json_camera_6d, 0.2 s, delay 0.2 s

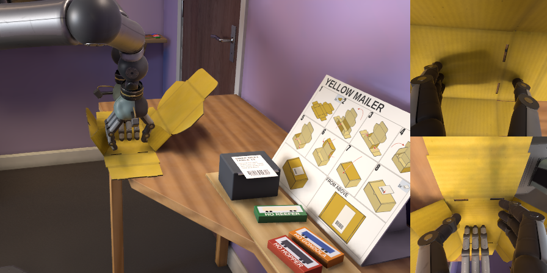R -215 6 1336, -14 80 59, -94 8 -33, 71, tips 0 -43 145, 23 45 147, 0 45 147, -23 45 147. L -249 -31 1484, -3 93 38, -26 -37 89, 126, tips 0 76 145, 23 -74 147, 0 -74 147, -23 -74 146. Base. Camera 1386, 5 -92 -38
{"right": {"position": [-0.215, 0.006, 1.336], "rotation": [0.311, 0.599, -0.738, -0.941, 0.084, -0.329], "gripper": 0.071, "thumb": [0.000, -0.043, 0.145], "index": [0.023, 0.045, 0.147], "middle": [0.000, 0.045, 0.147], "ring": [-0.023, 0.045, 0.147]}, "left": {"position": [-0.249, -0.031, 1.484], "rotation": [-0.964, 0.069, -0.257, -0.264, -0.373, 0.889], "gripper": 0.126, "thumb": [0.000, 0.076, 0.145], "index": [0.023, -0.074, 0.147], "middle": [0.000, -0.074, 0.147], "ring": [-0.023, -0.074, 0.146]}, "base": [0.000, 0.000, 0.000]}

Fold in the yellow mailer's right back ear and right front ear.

{"right": {"position": [-0.216, 0.004, 1.340], "rotation": [0.300, 0.604, -0.738, -0.944, 0.077, -0.321], "gripper": 0.077, "thumb": [0.000, -0.047, 0.146], "index": [0.023, 0.047, 0.147], "middle": [0.000, 0.046, 0.147], "ring": [-0.023, 0.047, 0.147]}, "left": {"position": [-0.255, -0.020, 1.489], "rotation": [-0.964, 0.058, -0.261, -0.263, -0.375, 0.889], "gripper": 0.117, "thumb": [0.000, 0.067, 0.148], "index": [0.023, -0.068, 0.149], "middle": [0.000, -0.072, 0.147], "ring": [-0.023, -0.073, 0.147]}, "base": [0.000, 0.000, 0.000]}
